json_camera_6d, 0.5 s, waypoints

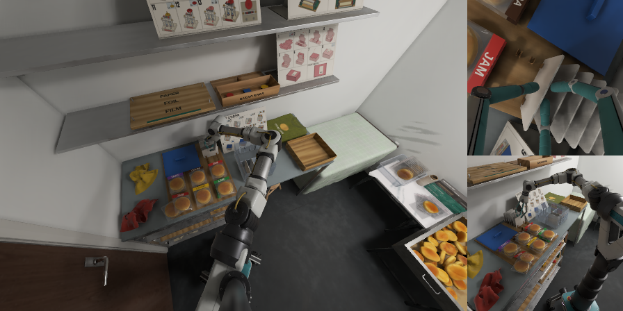R -184 -57 1209, -33 51 80, -33 -85 41, 20, tips 0 -17 200, 14 8 199, -14 8 199. Base. Head -68 56. Camera 1096, 0 -55 -84
{"arm": {"position": [-0.184, -0.057, 1.209], "rotation": [-0.885, 0.130, -0.447, -0.332, -0.850, 0.409], "gripper": 0.020, "thumb": [0.000, -0.017, 0.200], "index": [0.014, 0.008, 0.199], "middle": [-0.014, 0.008, 0.199]}, "base": [0.000, 0.000, 0.000], "head": [-1.190, 0.982]}

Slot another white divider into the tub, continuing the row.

{"arm": {"position": [-0.184, -0.054, 1.212], "rotation": [-0.885, 0.130, -0.447, -0.332, -0.850, 0.409], "gripper": 0.011, "thumb": [0.000, -0.011, 0.199], "index": [0.010, 0.006, 0.199], "middle": [-0.010, 0.006, 0.199]}, "base": [0.000, 0.000, 0.000], "head": [-1.188, 0.982]}
